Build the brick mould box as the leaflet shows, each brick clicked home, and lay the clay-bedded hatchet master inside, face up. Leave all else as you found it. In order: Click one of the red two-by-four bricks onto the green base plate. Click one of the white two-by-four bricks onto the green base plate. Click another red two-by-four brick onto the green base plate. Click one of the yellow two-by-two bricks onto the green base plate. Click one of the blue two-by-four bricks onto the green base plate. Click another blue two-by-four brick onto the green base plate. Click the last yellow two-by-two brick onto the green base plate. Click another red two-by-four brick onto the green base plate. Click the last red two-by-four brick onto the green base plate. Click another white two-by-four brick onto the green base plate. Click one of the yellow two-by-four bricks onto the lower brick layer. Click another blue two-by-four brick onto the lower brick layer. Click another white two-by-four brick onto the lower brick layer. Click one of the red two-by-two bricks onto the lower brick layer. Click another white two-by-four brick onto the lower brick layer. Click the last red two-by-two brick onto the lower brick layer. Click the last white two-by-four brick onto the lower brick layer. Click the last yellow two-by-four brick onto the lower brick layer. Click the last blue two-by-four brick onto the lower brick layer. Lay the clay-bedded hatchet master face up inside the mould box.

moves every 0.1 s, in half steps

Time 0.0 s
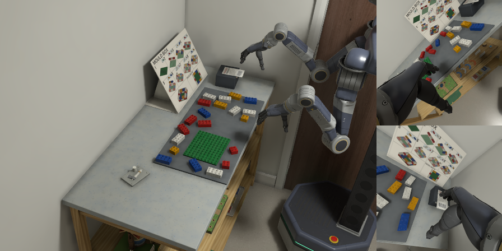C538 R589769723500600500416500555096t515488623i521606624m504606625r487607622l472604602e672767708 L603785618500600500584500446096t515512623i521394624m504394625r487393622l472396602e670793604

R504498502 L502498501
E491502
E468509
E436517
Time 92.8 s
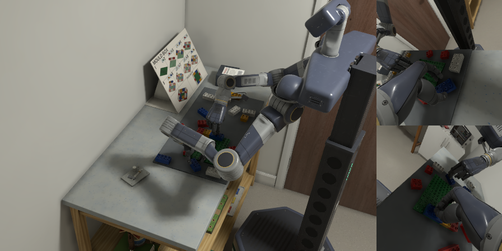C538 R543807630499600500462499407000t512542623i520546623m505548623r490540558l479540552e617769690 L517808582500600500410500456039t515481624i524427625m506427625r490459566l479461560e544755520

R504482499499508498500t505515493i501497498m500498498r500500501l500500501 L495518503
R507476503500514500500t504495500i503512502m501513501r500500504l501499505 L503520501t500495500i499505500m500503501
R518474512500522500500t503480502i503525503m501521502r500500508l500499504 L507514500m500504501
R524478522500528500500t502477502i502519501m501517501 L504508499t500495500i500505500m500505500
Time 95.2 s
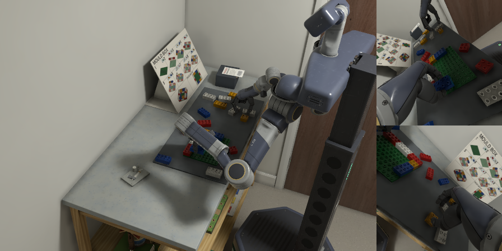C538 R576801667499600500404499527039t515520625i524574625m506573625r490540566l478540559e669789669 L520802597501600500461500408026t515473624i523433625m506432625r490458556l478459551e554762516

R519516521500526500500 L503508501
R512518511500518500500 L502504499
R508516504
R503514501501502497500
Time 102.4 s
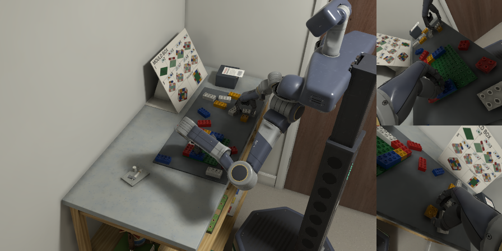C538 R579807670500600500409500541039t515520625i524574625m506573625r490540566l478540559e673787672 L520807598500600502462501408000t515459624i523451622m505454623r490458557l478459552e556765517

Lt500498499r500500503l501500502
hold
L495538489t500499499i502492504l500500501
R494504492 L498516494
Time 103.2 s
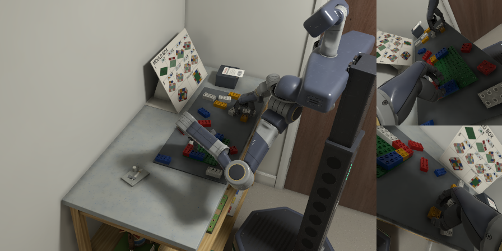C538 R578809668500600500409500541039t515520625i524574625m506573625r490540566l478540559e673788672 L519800596500600500466500406031t514476625i526430627m504430628r490460562l478460556e554762515

R506520501t500505500i500496500m500496500 L470442448500482500500t500529499i500475499r500500505l500500502
R503518501t500506500i500489500m500490500 L456462426500480500500t500515499i498484499m501486498r500500502l500500502e516476470
R502512499t500506500i500493500m500495500 L446486416500478500500r500500501e522482471
Rt500505500i500494500 L444500412500478500500e521488477
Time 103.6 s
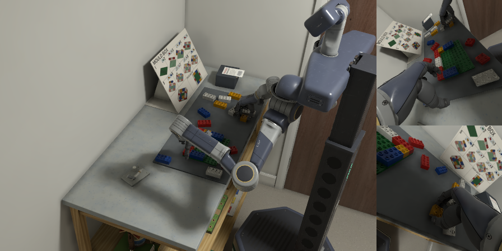C538 R578812668500600500409500541029t515524625i524567626m506568625r490540566l478540559e675786674 L507793577500600500484500401073t514498624i524409626m505410626r490460566l478460558e559757508

Rt501511497i499496498m500496498r500500499 L447506417500480500500m501500500l501501501e517492482
Rt502521494i499490497m499490497r500500497l501500498 L461516437498484501500t500499500
R503498501t503529489i498486495m499486494 L476524461498488501500i500501499
R503480501t503528490i498485496r500500497l501500497 L489522481
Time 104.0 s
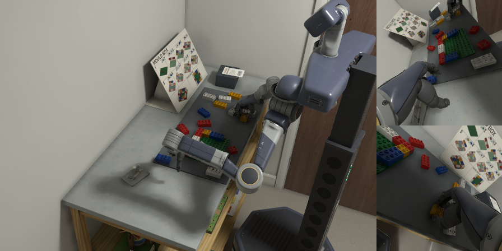C538 R578812668500600500409500541026t515526624i523567625m506567625r490540564l479540557e675786674 L500797567500600500493500400072t514497624i524410626m506410626r490460566l479461559e561757506

R500460500500498500500t503529490i498484495m500485494r500500497e478516474 L499516496
R493446490500488500500t503528490r500500497l500500498e463524459 L503510501
R489442481500476500500m499486495r500500497l500500498e451526448 L503506501
R486458471500474500500
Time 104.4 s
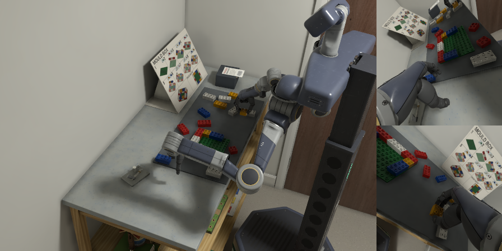C538 R576800665500600500405500530026t515526624i524567625m506567625r490540560l479540554e668790666 L500799567500600499493499400072t514497624i524411625m506410626r490460566l479461559e562758507

R482480466500478500500t502526491i498486496m499487495r500501497l500501498 L503502501
R482490466500480500500e466510460
R479494461500476500500t502525492i499487496m500488496l500501498e471502507
R470496448501470502500t502524492r499501498l500501498e465490559
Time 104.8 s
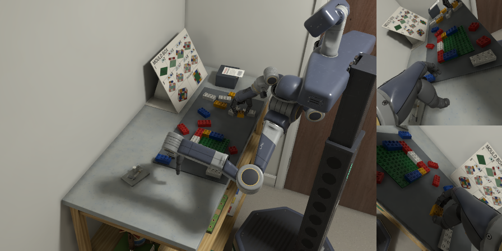C538 R571798656501600500401501512026t515526624i524567625m506567625r490541557l478541552e660793660 L500800567500600500493500400072t514497624i524410625m506410626r490460566l479461559e562758507

R464498438501466502500
R462500436500464500500t502523493r500501499
R461498434498464501500
R462498432498464501500i498488497m499488496r500502499
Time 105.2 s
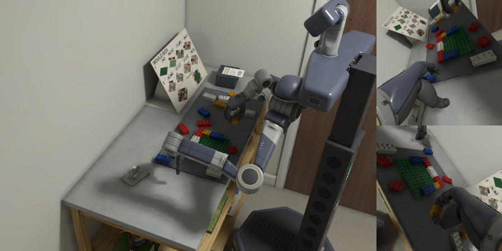C538 R562798642501600500401501485026t515526624i524567625m507567625r490542556l478542551e648788676 L500800567500600499493499400072t514497624i524410625m506410626r490460566l479461559e562758507

R465498432498462501500m499489496 L503498501
R464498435498462501500
R462500436499464503500t502522493
R462500436499464503500e429466516
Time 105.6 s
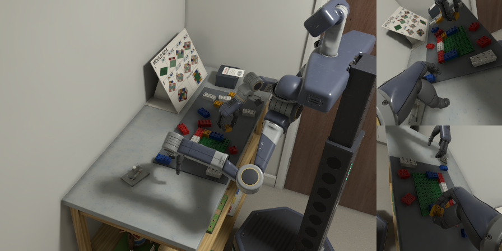C538 R551798626500600501411500454026t515526624i524567626m506567625r490543555l478542551e628780683 L500800567500600499493499400072t514497624i524410625m506410626r490460566l479461559e562759507

R464500435498462501500
R462500436498464501500
R464500435500464500500
R464502435500462500500
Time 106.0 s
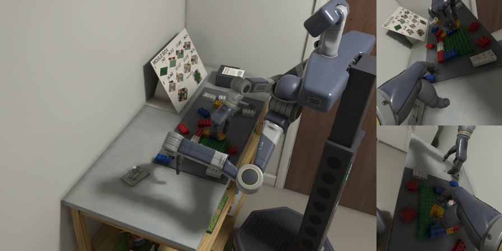C538 R544798613501600501425501434026t515526624i524567626m506567625r490543555l478542551e616774682 L500799567500600499493499400072t514497624i524410625m506410626r490460566l479461559e562759507

R462502436498462501500
R462500439499464503500
R464502438499464503500
R465506439498466501500
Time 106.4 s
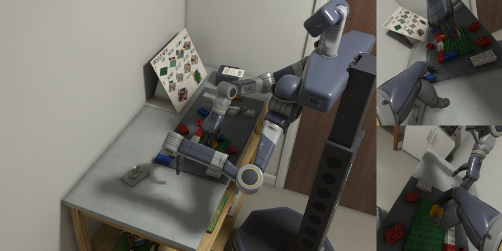C538 R534798598500600500447501415026t515526624i524567626m506567625r490543555l478542551e602766675 L500799567500600499493499400072t514497624i524410625m506410626r490460566l479461559e562759507

R470512448498470501500
R480520463498476501500
R491522479500484500500
R498518494
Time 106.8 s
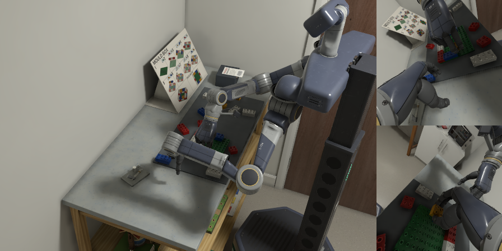C538 R530802591501600500461501408026t515526624i524567626m506567625r490543555l478542551e595762666 L500800567500600499493499400072t514497624i524410625m506410626r490460566l479461559e562759507

R501512502
R504506502e501498504
R504502502
hold
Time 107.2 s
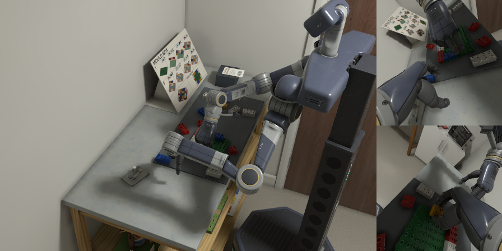C538 R530804591501600500461500408026t515526624i524567626m506567625r490543555l478542551e595762667 L500799567500600499493499400072t514497624i524410625m506410626r490460566l479461559e562759507

hold
hold
R507500500499498503500
R513502501
R511504502498498501500
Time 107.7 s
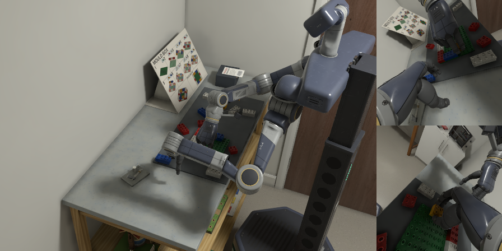C538 R531804591499600500462500408026t515526624i524567626m506567625r490543555l478542551e596763667 L500799567500600499493499400072t514497624i524410625m506410626r490460566l479461559e562759507

R506504501
R503510501
R502518499
R500518500
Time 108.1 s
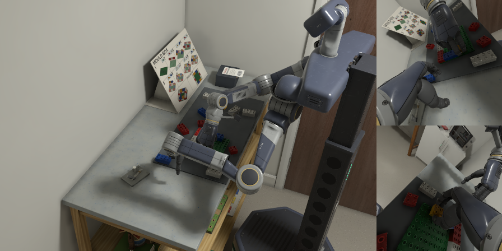C538 R531808591500600499462499407026t515526624i524567626m506567625r490543555l478542551e597764667 L500800567500600499493499400072t514497624i524410625m506410626r490460566l479461559e562759507

R499514503
R499510503
R501506502
R503502505
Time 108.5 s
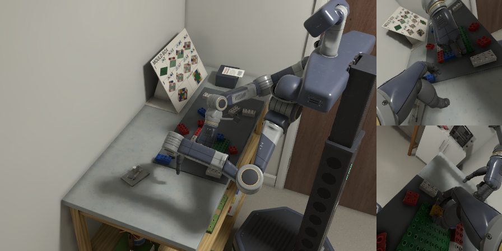C538 R531809592499600499462499407026t515526624i524567626m506567625r490543555l478542551e597765666 L500799567500600499493499400072t514497624i524410625m506410626r490460566l479461559e562759507

R503502508t502523493i498487496m500488495
R500502500
R496502491t503526492i498486496m499487495
R499504496t503529490i498485495m499487495
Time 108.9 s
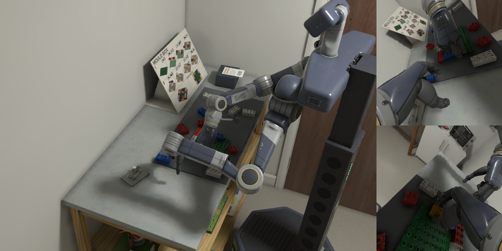C538 R530810591500600499462499407026t516525624i523566625m506566625r490543555l478542551e597764666 L500799568500600499493499400072t514497624i524410625m506410626r490460566l479461559e562759507

R505502504
R506504506
hold
hold
R505510504
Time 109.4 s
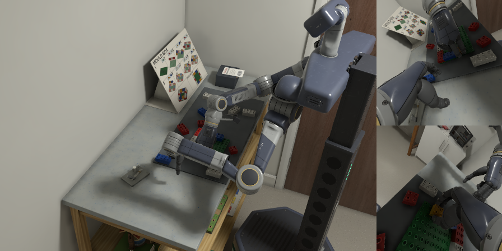C538 R531810591499600499462499407026t515526624i523567625m506567625r490543555l478542551e598765666 L500799567500600499493499400072t514497624i524410625m506410626r490460566l479461559e562759507

R504518502
R504522502
R504522502
R504522502
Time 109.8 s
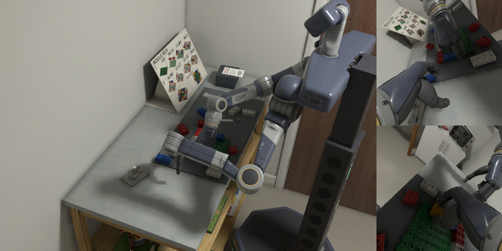C538 R530811591499600498462498407025t515526624i523566625m506566625r490543555l478542551e598765666 L500799567500600499493499400072t514497624i524410625m506410626r490460566l479461559e562759507

hold
L500500500
hold
R505520504t502523493i499489497m500490497
R504510502t501508498i500496499m500497499
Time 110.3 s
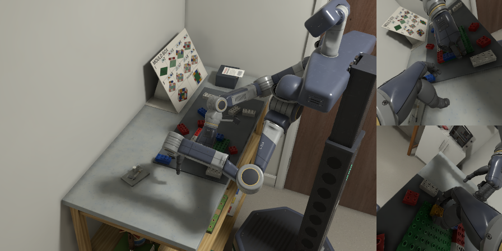C538 R530811591499600499462499407026t515525624i523567625m506567625r490543555l478542551e598765666 L500800567500600499493499400072t514497624i524410625m506410626r490460566l479461559e562759507

R504500502t500499500i500501500m500501500
R504498502t500498500i500502500m500502500
R504496502t500497500i499503500m500503500
R506478501t500496500i500504500m500504500
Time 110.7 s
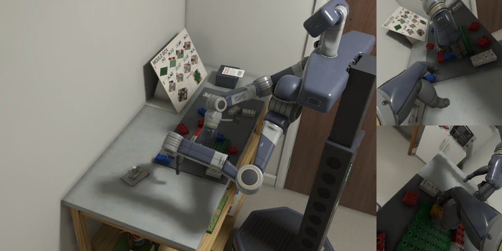C538 R531810591500600499462499407032t515522624i523570625m506570625r490543555l478542551e598765666 L500800567500600499493499400072t514497624i524410625m506410626r490460566l479461559e562759507

R503458505500504500500t500496500i500505500m500505500r500499502l500499501
R502452528500518500500t500489500i501512500m500512500r500498506l501498505e502490528
R501460552500530500500t500483500i501517500m500518500r500499504l500499504e517498544
R500476569500536500500r500499506l500499503
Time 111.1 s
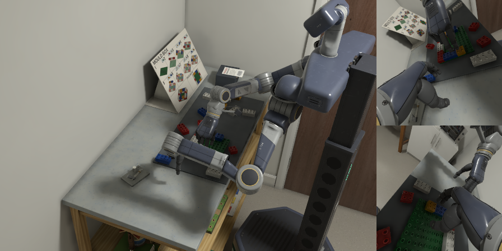C538 R530801599499600499448499415062t515508624i524585625m506586625r490542560l478540555e599764672 L500799567500600500493500400072t514497624i524410625m506410626r490460566l479461559e562758507

R502490578500538500500t500492500r500499505l500500502
R501496581500538500500
R501498581500536500500r500500502l501500502
R500500579500536500500r500500501
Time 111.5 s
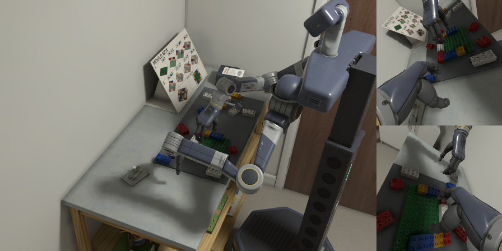C538 R530801620499600499423499436071t515503624i524589625m506590625r490541565l479540558e610770682 L500800567500600499493499400072t514497624i524410625m506410626r490460566l479461559e562758507

R498500580502538499500r500500501l500500502
R499500582502538499500e533510524
R499498582500538500500e532510522
R499498582500538500500e530512516
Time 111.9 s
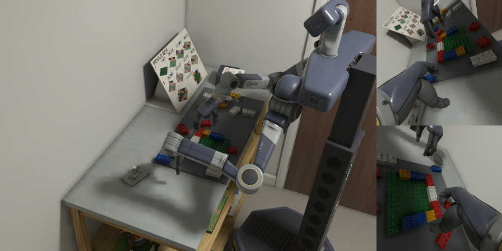C538 R529801636499600499409499458071t515503624i524589625m506590625r490540566l478540559e616772685 L500800567500600499493499400072t514497624i524410625m506410626r490460566l479461559e562758507

R501500581502536499500l501499501e528510513
R500504579503536501500e525508509
R499508575501536502500
R502516557500528500500
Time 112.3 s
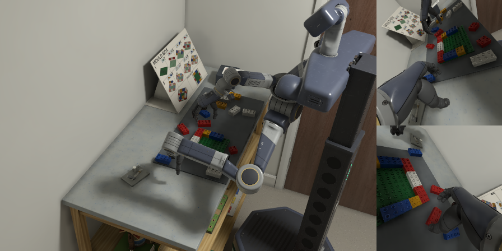C538 R529802653499600500401499485071t515503624i524589625m506590625r490540566l479539560e623775687 L500799567500600499493499400072t514497624i524410625m506410626r490460566l479461559e562758507

R502520535502520499500
R501520516502510499500
R501516504
R503510501
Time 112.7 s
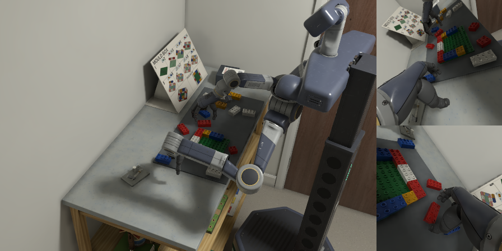C538 R529806656500600501400500491071t515503624i524589625m506590625r490540566l479539560e625776686 L500800567500600499493499400072t514497624i524410625m506410626r490460566l479461559e562758507

R504506499
R503504501
hold
hold
hold
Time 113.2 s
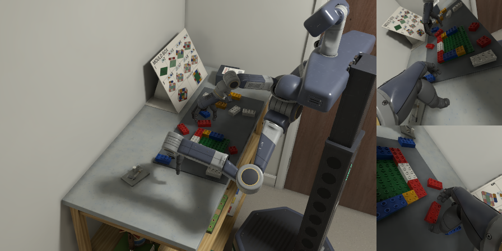C538 R529807656500600501400500491071t515503624i524589625m506590625r490540566l479539560e625777686 L500800567500600499493499400072t514497624i524410625m506410626r490460566l479461559e562758507

R503504501498502501500
R501510502
R502518503
R503522501t500504500i500495500m500496500
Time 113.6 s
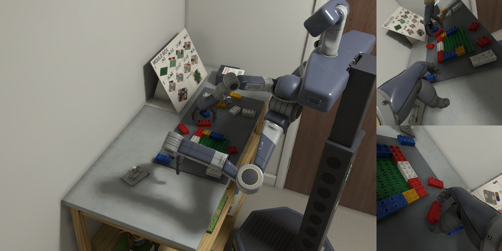C538 R529810656500600500400500492071t515503624i524589625m506590625r490540566l479539560e626778685 L500800567500600499493499400072t514497624i524410625m506410626r490460566l479461559e562758507

R503516501t500505500i500494500m500495500
R503508501t500505500i500494500m500495500
R503504501t500505500i500494500m500495500
Rt499500500i500499500m500495500
Rt500501500m500500501
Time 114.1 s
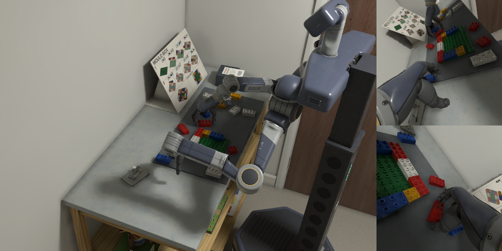C538 R529812656499600500400499492061t515507624i524584625m506583625r490540566l479539560e627778685 L500800567500600499493499400072t514497624i524410625m506410626r490460566l479461559e562758507

R503496501t501513500i499494500m500496500r500500499l500501499
R503480501t502525497i499488499m500490498r500500497l500500497
R503462501t502532495i499484499m500485497
R505448497500492500500i499484498r500500497l501500497
